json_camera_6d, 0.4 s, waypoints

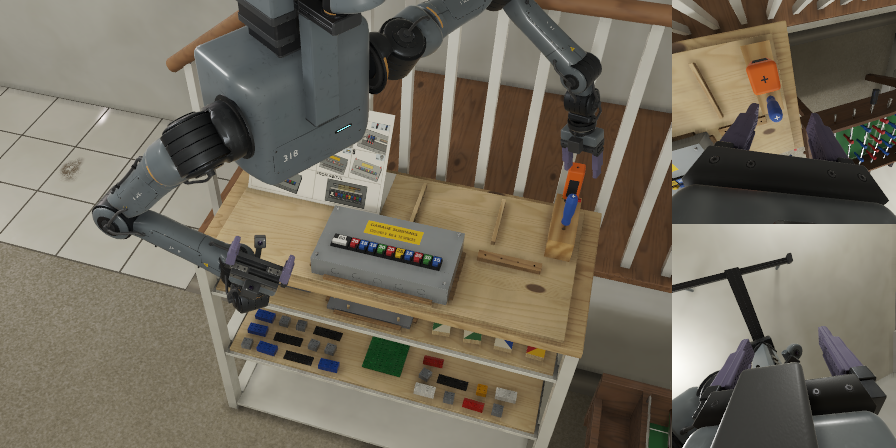R -135 56 1400, 21 -43 -88, 94 34 6, 94. L 641 -146 1982, 21 75 63, 74 30 -61, 68. Base. Camera 1625, -3 -69 -72
{"right": {"position": [-0.135, 0.056, 1.400], "rotation": [-0.268, 0.840, -0.472, 0.940, 0.336, 0.064], "gripper": 0.094}, "left": {"position": [0.641, -0.146, 1.982], "rotation": [0.643, -0.591, 0.487, 0.736, 0.301, -0.606], "gripper": 0.068}, "base": [0.000, 0.000, 0.000]}

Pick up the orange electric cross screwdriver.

{"right": {"position": [-0.135, 0.056, 1.400], "rotation": [-0.269, 0.840, -0.472, 0.940, 0.336, 0.064], "gripper": 0.094}, "left": {"position": [0.651, -0.175, 2.024], "rotation": [0.356, -0.603, 0.714, 0.934, 0.223, -0.278], "gripper": 0.068}, "base": [0.000, 0.000, 0.000]}
